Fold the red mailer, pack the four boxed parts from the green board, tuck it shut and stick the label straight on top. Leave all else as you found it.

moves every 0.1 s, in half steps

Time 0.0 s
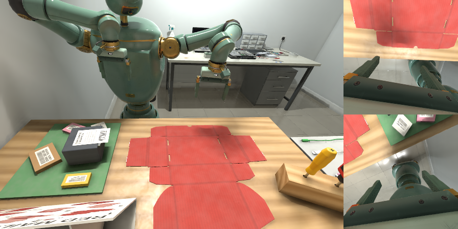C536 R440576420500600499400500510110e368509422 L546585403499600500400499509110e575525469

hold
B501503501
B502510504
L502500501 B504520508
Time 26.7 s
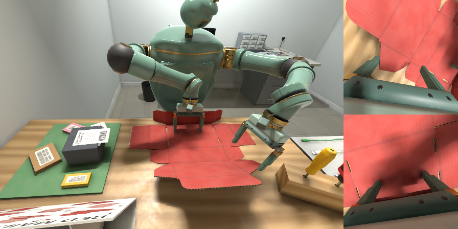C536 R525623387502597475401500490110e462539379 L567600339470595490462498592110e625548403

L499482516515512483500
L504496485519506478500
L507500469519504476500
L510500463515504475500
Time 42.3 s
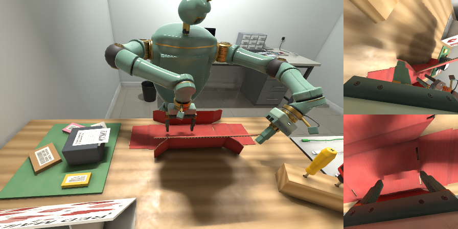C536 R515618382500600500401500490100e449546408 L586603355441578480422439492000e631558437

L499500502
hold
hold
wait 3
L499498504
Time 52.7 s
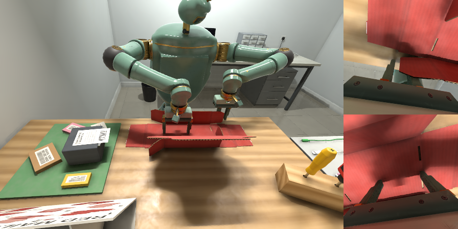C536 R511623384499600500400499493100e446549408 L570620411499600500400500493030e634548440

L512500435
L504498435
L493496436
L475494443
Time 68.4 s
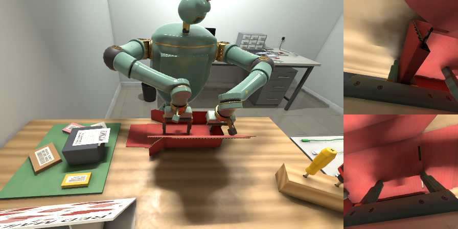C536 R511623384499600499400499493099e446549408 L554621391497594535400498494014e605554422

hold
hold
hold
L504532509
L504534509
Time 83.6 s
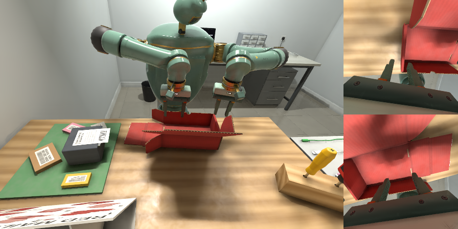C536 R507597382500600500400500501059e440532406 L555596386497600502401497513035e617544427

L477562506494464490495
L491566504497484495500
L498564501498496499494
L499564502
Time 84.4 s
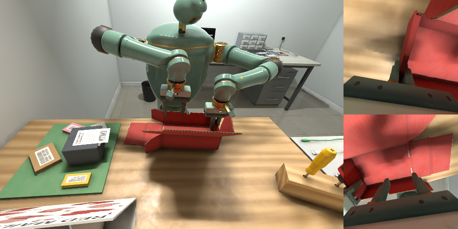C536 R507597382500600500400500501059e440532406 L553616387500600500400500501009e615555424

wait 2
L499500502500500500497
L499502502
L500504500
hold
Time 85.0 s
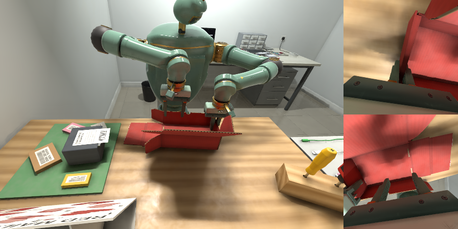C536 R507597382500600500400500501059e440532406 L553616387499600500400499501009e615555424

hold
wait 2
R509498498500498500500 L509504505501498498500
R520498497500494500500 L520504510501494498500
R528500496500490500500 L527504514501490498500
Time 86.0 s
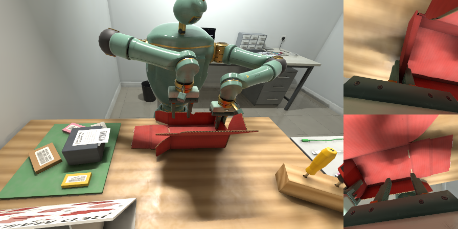C536 R514597380501600500400501491046e447533405 L560616390499600500400499491009e621554428

R418490473493500479481 L507504504501498498521
R395490468494502476500
R395492466494502476486 L499496502501500498520
R407494455494502471500 L502456501
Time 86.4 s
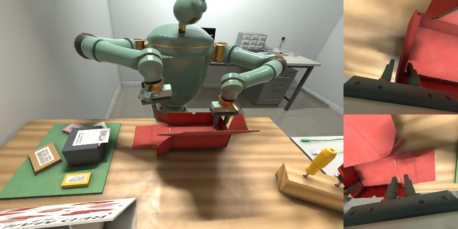C536 R492595372520598496402520491019e421539410 L561615391500600501400500491034e622554429

R419502442495502467490 L496418499500500500514
R448514421496502462500 L476414495
R478524402498504456492 L453432491500498500522
R496530391499504454500 L428464484
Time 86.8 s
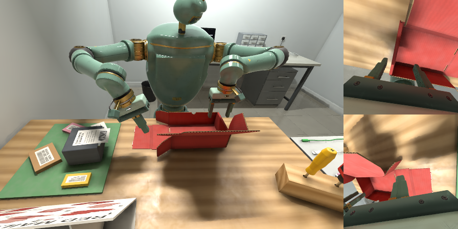C536 R482599354548587493413548493000e410552415 L554599389500600500401500490070e618543427

R502530397498504456500 L414494482500500500505
R503520437497502472500 L441536487
L481572495498500499505
R508496500 L501588498e499566489
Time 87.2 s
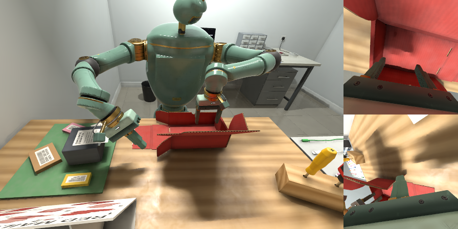C536 R482603342562578492422562493000e415561411 L543609387501600501401501490080e607546420

L501584498
L498552499
L499516502
hold
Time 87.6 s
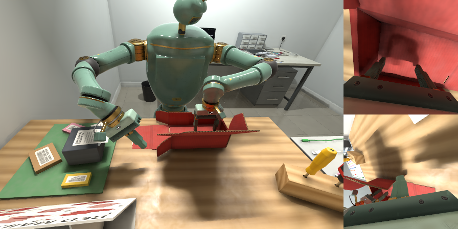C536 R482603342562578492422562493000e414561411 L543618386500600500401500490080e607555419

hold
hold
hold
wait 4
L501498502
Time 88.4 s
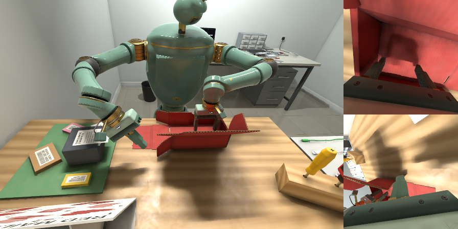C536 R482603342562578492422562493000e415561411 L543618386500600500401500490080e607555420

hold
hold
hold
R506520493501500496500 L498510506500502500500
R510540486503500490500 L499522510
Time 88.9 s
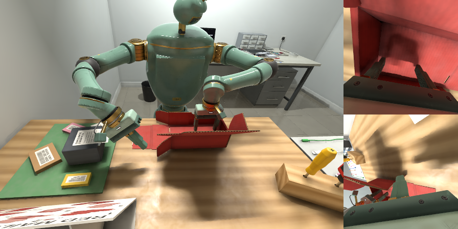C536 R483604342563577492422562493000e416562411 L543619387500600500400500490080e607555420

R511548482505500491500 L500522506
R515546485505498491500 L499512502
R523538492502498492500 L499510502
R532530497 L499512502
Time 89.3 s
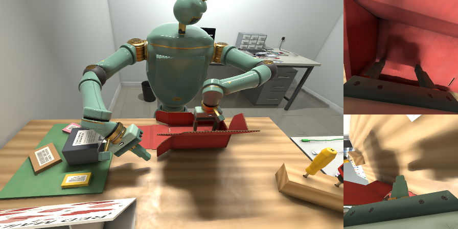C536 R487614339568573496427568494000e422570408 L543622388500600500400500491079e607557420

R541522501e521506493 L499514502
R544516506e516502494 L501516502
R529508506e507502496
Re501502498
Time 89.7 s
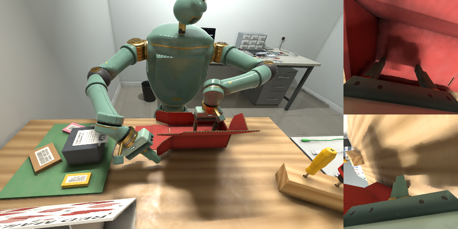C536 R495618340568573495427568494000e426571407 L543623388498600499400498491079e608558420

hold
hold
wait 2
R499500498
hold
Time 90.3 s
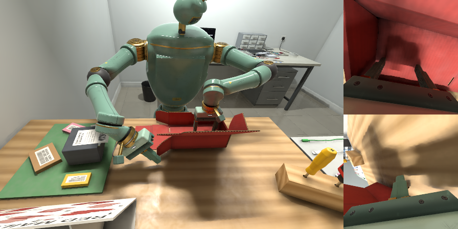C536 R495618339568573495427568494000e426571407 L543623388498600500400498491079e608558420

R501500498
hold
hold
hold
R494500515 L499518502
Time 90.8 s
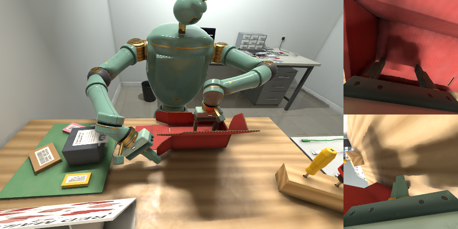C536 R495618340568573495427568494000e426571407 L543623388498600500400498491079e608558420

R488500528498502499500 L499522502
R484502533
R483502531498504501500
R484502529495506503500
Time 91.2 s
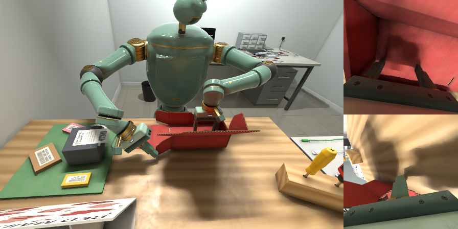C536 R491618347567573491426567494000e416571411 L543623388498600500400498491079e608558420

R487500532492506506510
R496502543489508518507
R508500552487508525500
R515504556489504530506e489454503
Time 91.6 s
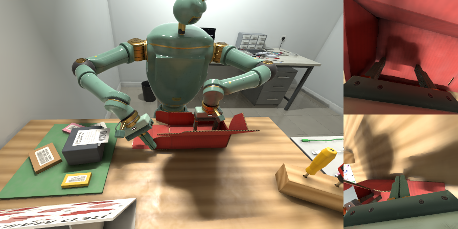C536 R489618357556581480417555493001e407566417 L543622387499600499400499490077e608558420

R521504552495502532515 L499522502
R500502492501500498500 L503502497500500500500
L502502499500500500497
L499502498
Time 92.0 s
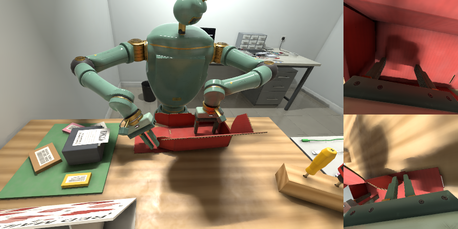C536 R490619357554582480416554493016e407563417 L543622387498600500401498490076e609558420

hold
hold
hold
R502500492501496502503 L503498505501494498504
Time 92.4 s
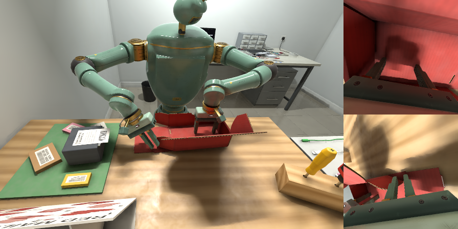C536 R490618357554582480416554493016e407563417 L544622387498600500401498489076e608558420

R506500485501490504493 L504496507501490496500
R511500482499490504500 L505500505501492498500
R512502487499492502500 L501508502
R516500496 L500510500
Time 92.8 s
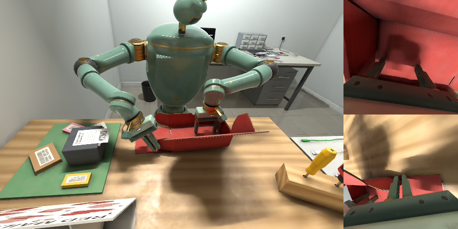C536 R492618354553583484415552487008e411564414 L544622388499600500401499485079e609557420

R520500502 L499514502501500498500
R518500503 L499518502
L499520502
L501522502
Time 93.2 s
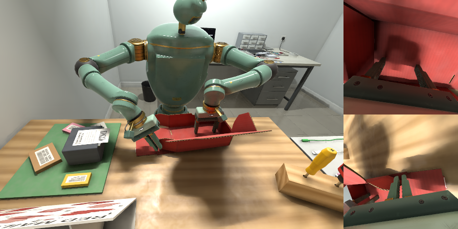C536 R493618354553583484415552487008e412564413 L544623387499600499401498484079e609557420

L501524502
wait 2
R504500507500500506500
R503500518498500514506
R504500528498500522500
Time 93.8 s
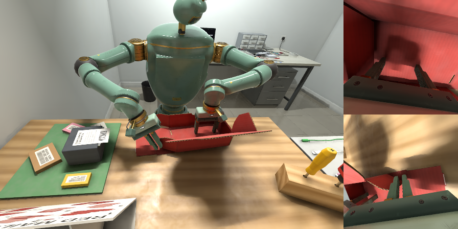C536 R493618357549586484413547486013e412562413 L544623387499600499401498484079e609558420

R506498537500498529510
R510498536504498530500
R517498530506498531507
R521498527508498531500
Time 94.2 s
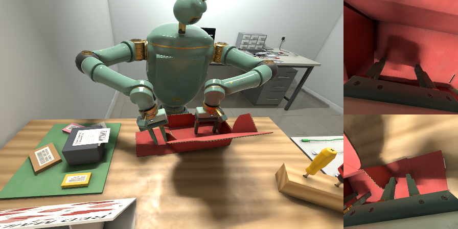C536 R496618364530594486405528485029e418555409 L544623387499600499401498484079e609558420

R526498524508496529500
R537498517509498526500
R545498509509498521500
R553498496
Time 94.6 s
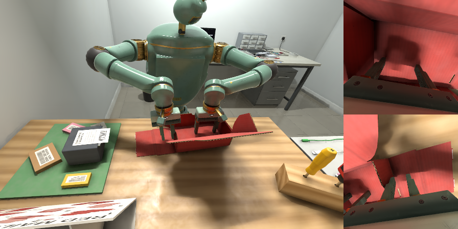C536 R503617368511599493402510485029e434549404 L544623387499600499401498484079e609557420

R552500486501500502500
R546500471
R539502465
R522502475
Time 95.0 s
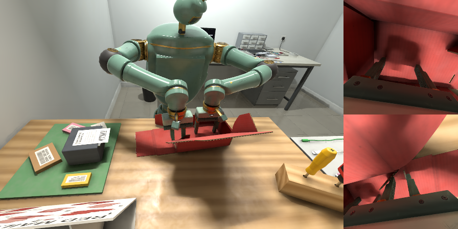C536 R513617363510599494402509485029e446550401 L544623387499600499401498484079e609557420

R507500490
hold
R495498503500500500500
R467494522508500502500
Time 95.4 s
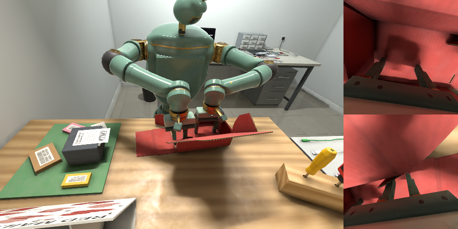C536 R514617362510599493402509485029e447550401 L544623387498600499401498484079e609557420

R437490540515498504500
R417480535513498506500
R416470524506500508500
R431460537502500507500
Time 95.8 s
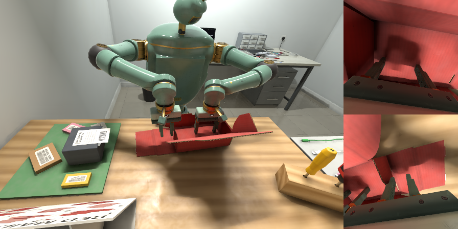C536 R498612369506600500401506485029e433546404 L544623387498600499401498484079e609557420

R448454558500500508500
R459452570500500508500
R464454575502500507500
R470470583503500505500
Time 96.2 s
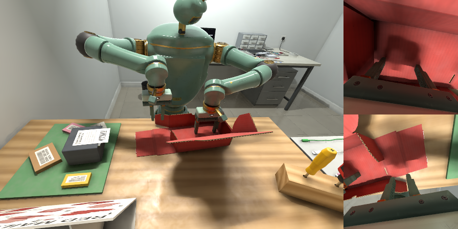C536 R489602384502600499401502485029e421537411 L544623387498600499401498484079e609558420

R477490589
R480502592
R482514586
R488546557
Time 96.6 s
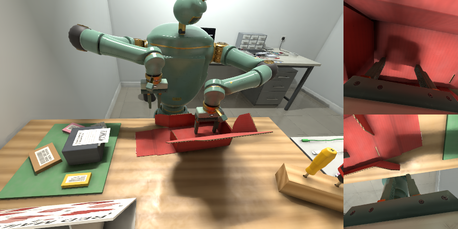C536 R485601403501600499401501485029e414533416 L544623387498600499401498484079e609558420

R494572527
R499552510
hold
hold
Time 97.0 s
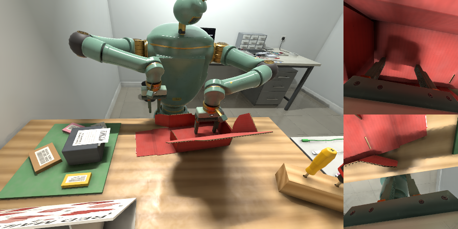C536 R484611407500600500401500484029e414539414 L544623387499600499401498484079e609557420

hold
hold
hold
R499502498
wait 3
R500518492499496502500
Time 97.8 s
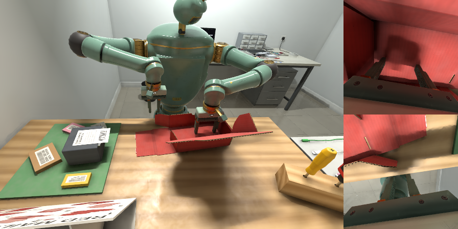C536 R484611407501600500401501485029e414539414 L544623387499600499401498484079e609557420

R502536484499494502500
R503542482500492500500
R502538480501492498500
R505524462
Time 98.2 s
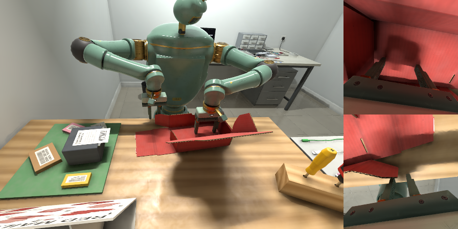C536 R484620404500600500402500479029e415545412 L544623387499600499401498484079e609557420

R508508442
R508500434
R508500434
R516498436
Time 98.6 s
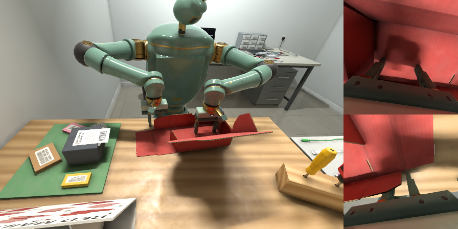C536 R486621390500600501402500478029e419547410 L544623387499600499401498484079e609557420

R527498441
R540496453
R552492465
R559488482
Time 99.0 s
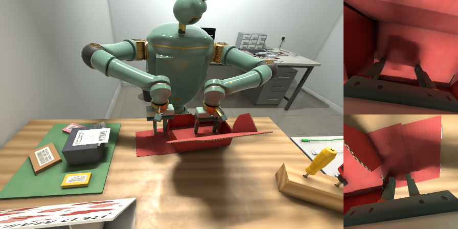C536 R494619380500600501402500479029e429547405 L544623387499600499401498484079e609557420

R561488499
R558488514
R553490532
R541494547
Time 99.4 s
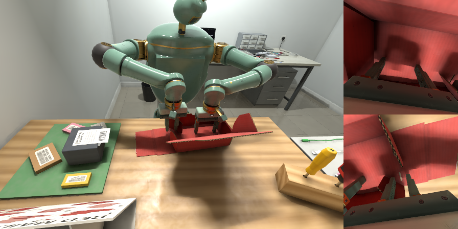C536 R507617383500600500402500479029e439545403 L544623387499600499401498484079e609557420

R527498551
R512500532
hold
R501502502
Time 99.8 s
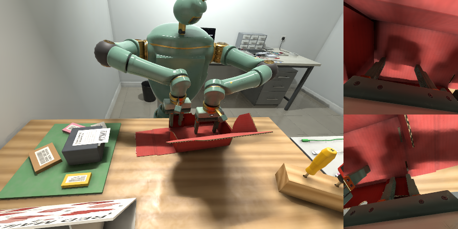C536 R510616390500600500402500479029e441543403 L544623387498600499401498484079e609557420

R501502498
R489502472
R474502447502498501509
R453502445
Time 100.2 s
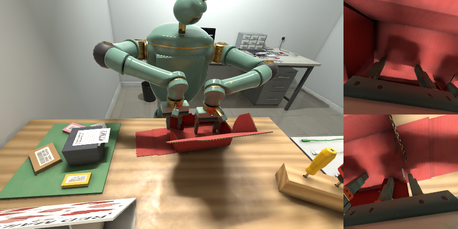C536 R506617383500600501402500478038e440544403 L544623387498600499401498484079e609557420

R439502458500500500512
R430500468
R429500473500500500522
R440504477501494498500
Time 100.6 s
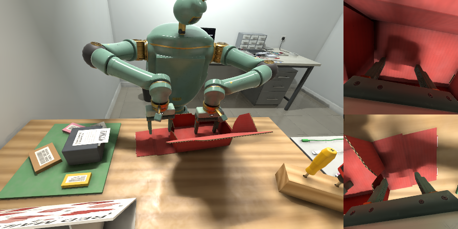C536 R491617376501600501403501478072e428546406 L544623387498600499401498484079e609557420

R450506479501488496523
R454504479501486496500
R456506479501488496514
R464516481501490496500
